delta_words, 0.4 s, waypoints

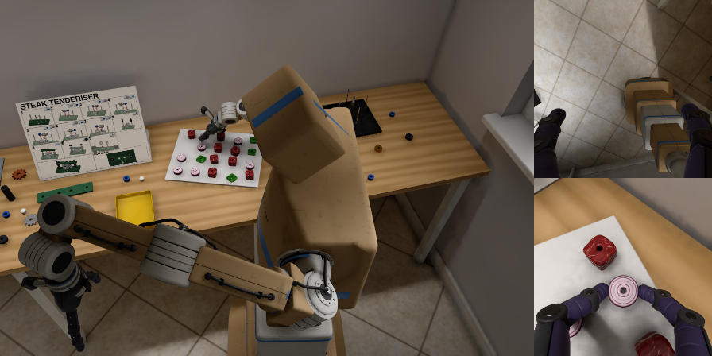R -236 1311 1307, -49 81 33, 56 0 83, 30, tips 0 -23 146, 0 23 146. L -367 915 385, 0 100 0, -2 0 100, 126, tips 0 75 146, 0 -74 147. Base. Camera 1336, 1 77 64, 100 -1 0

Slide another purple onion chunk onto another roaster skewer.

R right 7 up 63 away 1 cw 1 close 15t500510497i500485495 L right 0 B500500500
